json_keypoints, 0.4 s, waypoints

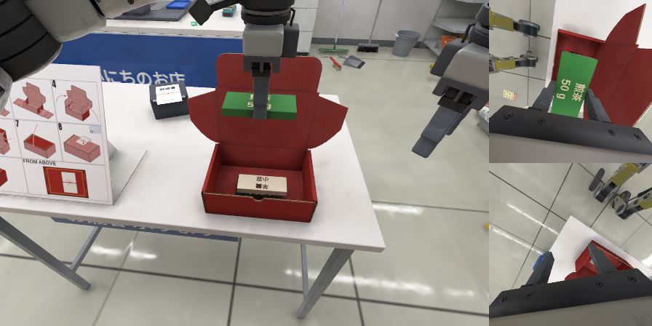R 407 -231 1055, 0 0 -100, -70 71 0, 66. L 473 17 1055, 0 -1 -100, 100 -1 0, 54. Base. Head 6 45. Camera 121 8 1262, 70 7 -71, 10 -99 0
{"right": {"points": [407.0, -230.8, 1175.2, 437.9, -261.6, 1055.4, 377.1, -200.2, 1055.1]}, "left": {"points": [473.0, 17.8, 1175.4, 509.7, 16.8, 1055.3, 435.7, 17.5, 1055.5]}, "base": [0.0, 0.0, 0.000], "head": [0.104, 0.787]}

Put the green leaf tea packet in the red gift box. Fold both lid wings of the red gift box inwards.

{"right": {"points": [492.9, -203.0, 1166.5, 544.1, -192.1, 1050.1, 467.0, -153.0, 1052.0]}, "left": {"points": [481.2, 12.8, 1062.6, 516.7, 12.1, 942.6, 445.3, 12.1, 942.7]}, "head": [0.103, 0.787]}
